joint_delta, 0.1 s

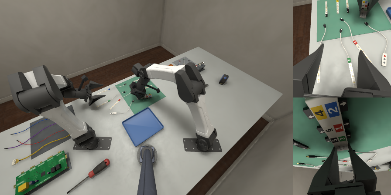R joints 45 38 78 48 65 -55, 371 61 15, -11 48 -87, -97 -23 0, 25. L joints -32 8 128 49 32 68, 354 288 103, 41 -74 -53, -91 -33 -25, 75. Camera -87 1 634, 59 1 -81, 2 -100 0

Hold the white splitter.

R500471546457527583490
